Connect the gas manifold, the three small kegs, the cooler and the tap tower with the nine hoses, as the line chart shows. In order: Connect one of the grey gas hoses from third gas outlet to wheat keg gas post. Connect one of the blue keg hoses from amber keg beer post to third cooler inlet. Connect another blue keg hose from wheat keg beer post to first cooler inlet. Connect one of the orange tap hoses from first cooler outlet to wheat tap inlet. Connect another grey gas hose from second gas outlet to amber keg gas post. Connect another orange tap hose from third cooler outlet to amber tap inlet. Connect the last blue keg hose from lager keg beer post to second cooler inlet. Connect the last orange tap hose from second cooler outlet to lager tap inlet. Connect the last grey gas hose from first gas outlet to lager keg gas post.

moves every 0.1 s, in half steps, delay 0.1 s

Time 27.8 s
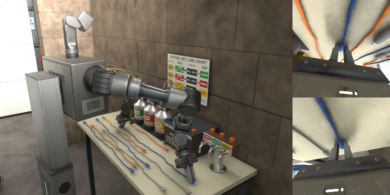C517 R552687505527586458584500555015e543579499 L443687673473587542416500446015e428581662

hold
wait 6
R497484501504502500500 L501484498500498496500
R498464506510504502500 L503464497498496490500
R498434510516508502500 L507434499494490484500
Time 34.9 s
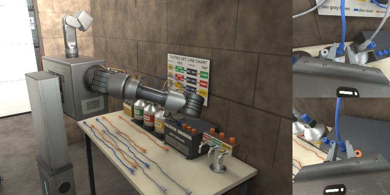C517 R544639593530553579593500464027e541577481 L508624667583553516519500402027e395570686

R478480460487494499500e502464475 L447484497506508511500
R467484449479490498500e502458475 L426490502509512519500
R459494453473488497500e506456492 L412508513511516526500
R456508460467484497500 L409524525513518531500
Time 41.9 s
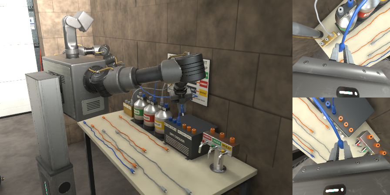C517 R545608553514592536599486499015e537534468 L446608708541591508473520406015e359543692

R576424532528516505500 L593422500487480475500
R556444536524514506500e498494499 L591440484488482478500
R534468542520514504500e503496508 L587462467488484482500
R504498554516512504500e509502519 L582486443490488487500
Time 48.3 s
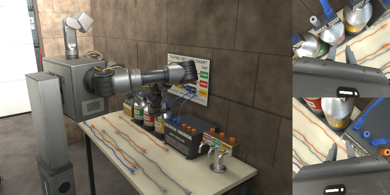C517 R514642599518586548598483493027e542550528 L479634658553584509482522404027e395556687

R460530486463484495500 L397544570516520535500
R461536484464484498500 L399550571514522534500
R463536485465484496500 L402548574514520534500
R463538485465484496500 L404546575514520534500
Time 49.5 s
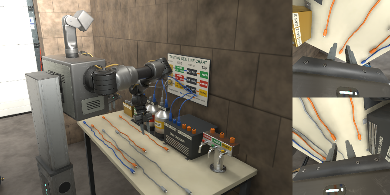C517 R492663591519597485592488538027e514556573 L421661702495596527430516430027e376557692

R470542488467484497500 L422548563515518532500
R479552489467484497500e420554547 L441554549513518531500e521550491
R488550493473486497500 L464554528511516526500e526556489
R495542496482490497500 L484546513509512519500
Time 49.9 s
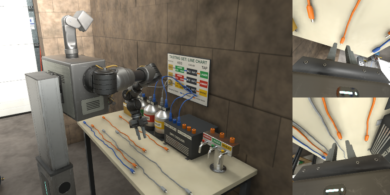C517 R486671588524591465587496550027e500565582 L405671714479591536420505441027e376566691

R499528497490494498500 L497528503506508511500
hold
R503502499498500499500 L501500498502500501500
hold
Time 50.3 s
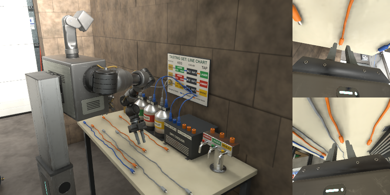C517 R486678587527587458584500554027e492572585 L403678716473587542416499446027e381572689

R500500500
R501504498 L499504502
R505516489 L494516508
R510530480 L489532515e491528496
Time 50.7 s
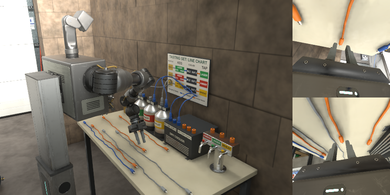C517 R486678587527586458584500554027e492572586 L403678716473587542416500446027e381572689

R514538476e515536485 L485540520e485538494
R513538479500498500500e517542481 L485538520e485534494
R511530485 L489530515
R506522490 L494522510
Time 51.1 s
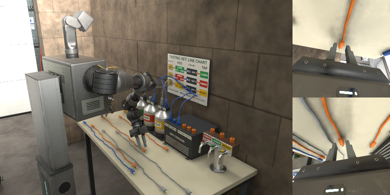C517 R488684584527586458584500554027e494578583 L400685720473587542416500446027e379578688

R505510493
L497504501500502500500
hold
R500500500500500500473 L498500499500500500473
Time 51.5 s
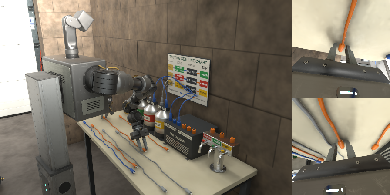C517 R489687582527586458584500555027e495581582 L399687721473587542416500446027e378580688

hold
hold
hold
hold
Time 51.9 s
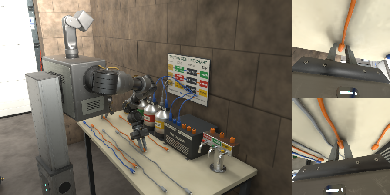C517 R489687582527586458584500555016e495581582 L399687721473587542416500446027e378580688

hold
hold
hold
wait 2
R499484502504502500500 L503484499499498497500
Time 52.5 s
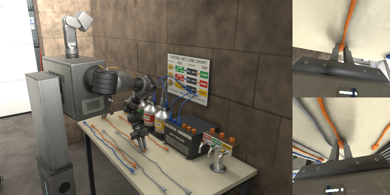C517 R489687582527586458584500555015e495581582 L399687721473587542416500446015e378580688

R501466503511506500500 L506464496497496492500
R510442496518510499500 L519440486491492485500
R523426486524514499500 L533424473487490479500
R545422471528518501500 L555422456486488477500
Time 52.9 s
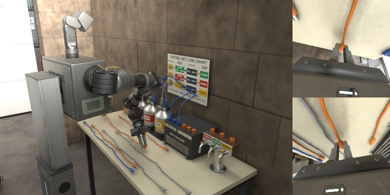C517 R490679582526590464586495551015e501575580 L401680720477590538418503443015e374576689

R566426456530518502500 L571426443485486474500e488456508
R579434446530518500500 L583432437483484473500e502460505
R581436445532518500500 L588434435483484473500
R582436443532520500500e595430371 L590434434483484473500e504482502
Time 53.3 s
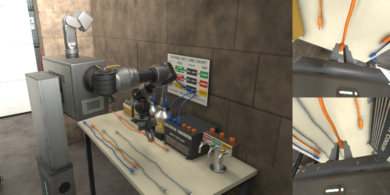C517 R503665574523595481591486538015e521560565 L415665709491596527425511435015e371567691

R580434442532520500500 L589434433484486472500e508476501
R580436442530518500500e574452338 L586436434484486472500e515470500
R582434443530518500500e565472313 L589434433484486472500
R583436446530518500500e547476309 L590434434483486473500
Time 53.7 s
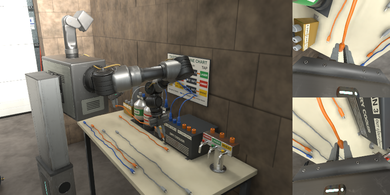C517 R519652563522598499595479522015e539548537 L433652696507598516435517426015e373561692

R584438448530518500500 L592436436482486475500
R585440453529518499500 L594438440484486476500
R585444457528518501500 L594444440483486478500
R587442463527518503500 L600444442483486478500
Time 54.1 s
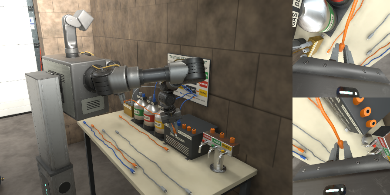C517 R536640553523596516597476505015e545543499 L451640683523597507446518418015e378557691

R586446464525518502500 L601446445484486480500
R588446465525518502500 L602444443484486480500
R588446465525518502500 L602444443485486479500
R588444465525518502500 L601444445485486479500e552490485
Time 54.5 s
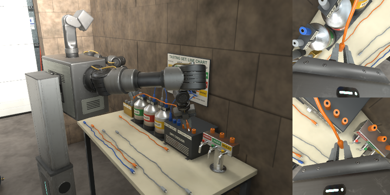C517 R553629545524592530597479489015e540544470 L471629672535594499456516411015e388556689

R586444464525516502500 L601446445485486479500e553488483
R588444465525516502500e465512433 L601444445482486480500
R588444465525518502500e470506448 L600446442482486480500
R581454467523518503500 L598454437486488481500
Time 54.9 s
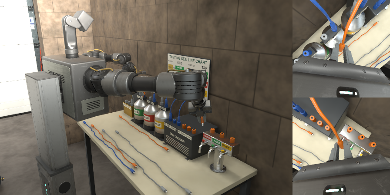C517 R571618538526587543595484475015e532547453 L491618661548587493467511406015e399553685

R569464470520516504500 L590468429487488484500
R558476474516514502500 L584484418488488486500
R548492479512512503500 L576500410489490489500
R541500480512510503500 L571510402490492492500
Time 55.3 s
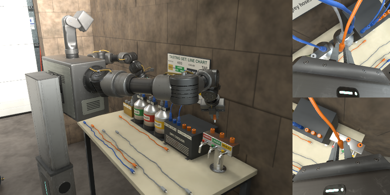C517 R584612532529581550592490463015e529549447 L509613646557581490476505403015e412555679

R538500481512510503500 L572512400490492492500e572516446
R538502481512512503500 L570514399490490492500
R538502481510512502500 L570512399490490492500
R538502481510510502500 L569512401490492492500
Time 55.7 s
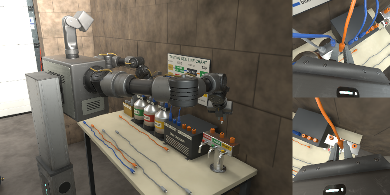C517 R592612529531578554590495456015e528550446 L523615626562578489482500402015e427559668

R537500483509510504500 L570512399490492492500
R536502482511510505500 L569512401490490492500e562520420
R537502483512512503500 L570512399490490492500e560516412
R536504480510512502500 L569512401492492492500
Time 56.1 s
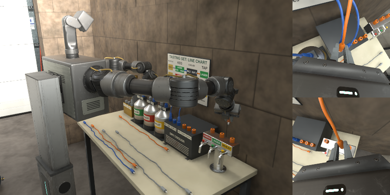C517 R600612525533574558586501449015e528551446 L539618604567573487489493401015e442564649

R534504480510510502500 L567514402493492491500
R527508487514508497500 L557518415497492486500
R516516492517508490500 L544524432502494479500
R501526498521506481500 L524528454507496473500
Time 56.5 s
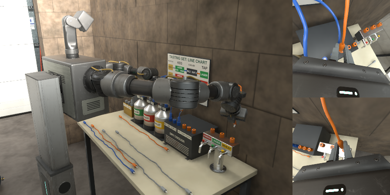C517 R606614522537570561583505445015e528552446 L550621588572568489493491401015e449568636

R488528504522504474500 L508530471510498470500e493540495
R483526504518504477500 L497528481511498474500e493530501
R488516504513502484500 L496520488508498482500
R495508502508500492500 L498514495504500491500
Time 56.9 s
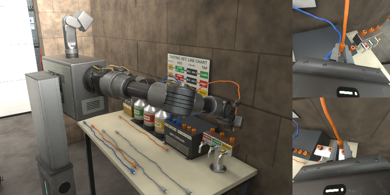C517 R604619523548555568582500442015e523557440 L552627582584554495495499400015e449576632

R498504499503500497500
R500500500
hold
hold
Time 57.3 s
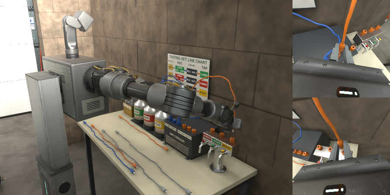C517 R604620523549553569582500442015e523558440 L552627582585553495494500400015e449577632

hold
hold
hold
hold
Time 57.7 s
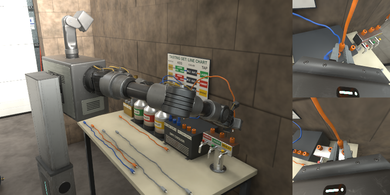C517 R604620522549553569582500442015e523558440 L552627582585553495494500400015e449577632

hold
R500518500 L503520499
R499538502 L503538499
R499552502 L503550499
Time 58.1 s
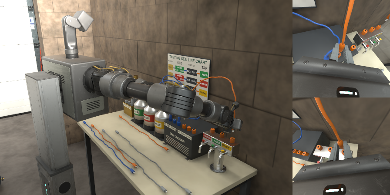C517 R604622522549553569582500442015e523558440 L552629582585553495494500400015e449577632

R501548503 L502550501
R500542500 L502546501
R498536499 L498538499e499516487
R498538499 L498538499
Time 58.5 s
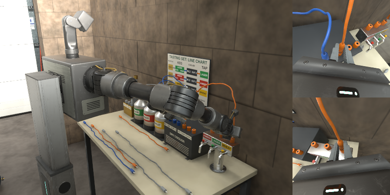C517 R604631523550552570581500442015e526559444 L553638582585552495494500400015e448583629

R500542500 L500540500
R500538500 L500538500
R500532500 L500530500
R500512500 L500512500
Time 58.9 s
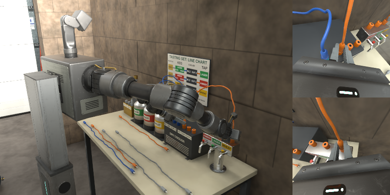C517 R604633523551550570581499442015e528560446 L552640582587550495495500400015e448585628

R500498500 L500498500
R500494500 L500496500
hold
hold
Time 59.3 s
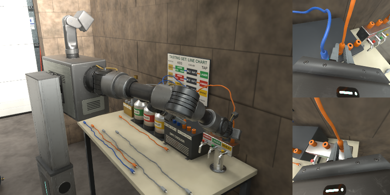C517 R604633523549553569582500442015e527560444 L553640582585553495494500400015e448584629

hold
hold
hold
hold
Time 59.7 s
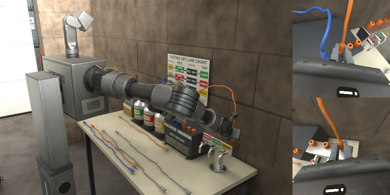C517 R604633523549553569582500442015e527560444 L553640582584553495494500400015e448584629

hold
hold
hold
hold
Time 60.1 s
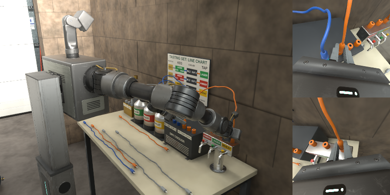C517 R604633523549553569582500442015e527560444 L553640582584553495494500400015e448584629

hold
hold
hold
hold
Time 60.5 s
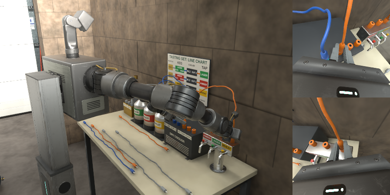C517 R604633523549553569582500442015e527560444 L553640582584553495494500400015e448584629

hold
hold
R500494500501500498512 L498496499501500498512
hold
hold
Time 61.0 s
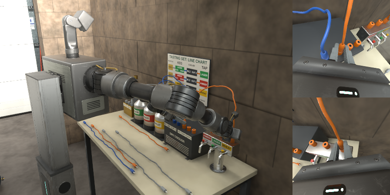C517 R604632523549553569582500442018e527560444 L553640582585553495494500400025e448584629

hold
R495500496497500501500 L495500502
R488494486496498500500 L484492502501502503500
R478486476491496501500 L465484505503504508500
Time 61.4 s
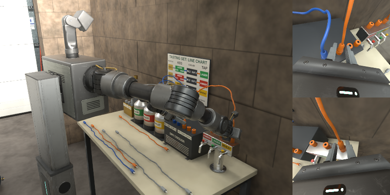C517 R604632522549553569582500442027e527559444 L552639582585553495494500400027e448584629

R463482465485492500500 L441480512507506514500e489472547
R450484460478488500500 L423484524512510518500e485466557
R444498464471482501500 L414496536514512523500e482464560
R442512472467480501500 L412508544516516528500
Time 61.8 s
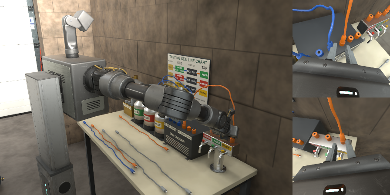C517 R596629515545561565585493448027e521558437 L540636585579561494488505401027e446579637

R444520479464478502500 L415518549517516531500
R444522479462478502500 L416520552518516534500
R445520477462478502500 L414520551518516534500e486466533
R443520476464480502500 L414516551518516534500e490458530
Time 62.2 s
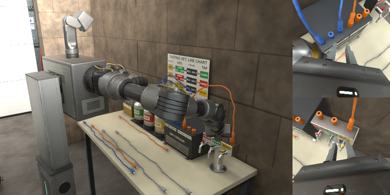C517 R585633511536576555592483464027e517558433 L523639595564576494476513404027e442574647

R443520476464480502500 L412518550518516534500e488464528
R443524476462480502500 L412520550517516533500e487470525
R446526478463478500500 L411522552519518532500e488470523
R446534478462478502500 L410528556519518532500
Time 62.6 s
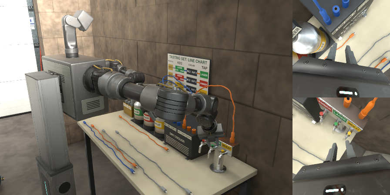C517 R574637506529588539596477482027e517557433 L507643604547588498462518409027e439567653

R449540477462478502500 L408534555518516534500
R451544477462480502500 L406538554518516534500
R450548479464480502500 L406542554518516534500e493480512
R452548480464480502500 L406542558518516534500e496470509
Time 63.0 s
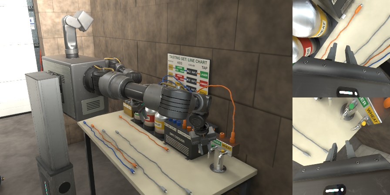C517 R564645501524595520597475501027e520557436 L489649614528596505448519417027e437564657

R452548480463478500500 L407540557519516532500e504460502
R453548478463478500500 L408540555517516531500e503476499
R453546478463480500500 L408538555519518532500e503490497
R453546478464480502500 L407536557518516534500e501506498
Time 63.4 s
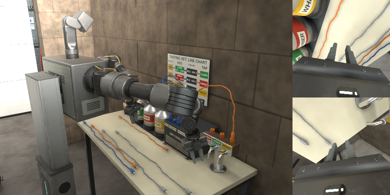C517 R555654497522598499595479522027e526558443 L471657626508598515436517425027e436559658

R452546480464480502500 L408538555517516533500e505504493
R454544481462480502500 L409536557517516531500e509500489
R456546480463480500500 L412538554517518531500e510512487
R461550479465480501500 L419542549517516531500e512534481
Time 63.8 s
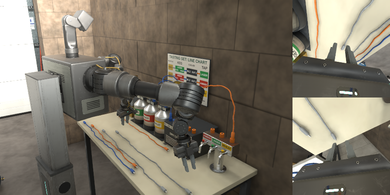C517 R545665492523594476590488541027e537563462 L450666638488595529423509437027e437560657

R470554483467480501500 L439548537518514529500
R479556489470482500500 L459552526515514526500
R490548494476486501500 L479544513511510520500
R497534497485492500500 L491532507508506512500
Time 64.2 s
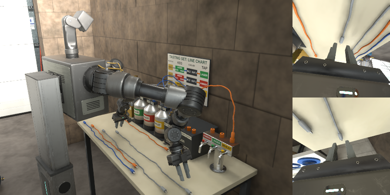C517 R540675490527588460585498553027e542572479 L441675644474588540417501445027e440569651

R501516498 L497516501504504506500
L498506499
R498498499500500500500
hold
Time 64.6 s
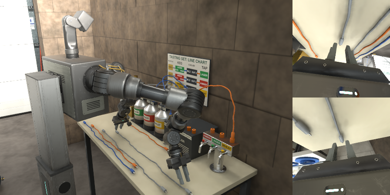C517 R540677489527587458584500554027e542574482 L441678644473587542416499446027e441572649

R500500500
R504512495 L497512507
R511528485500498500500 L490528513
R515538480 L486538518
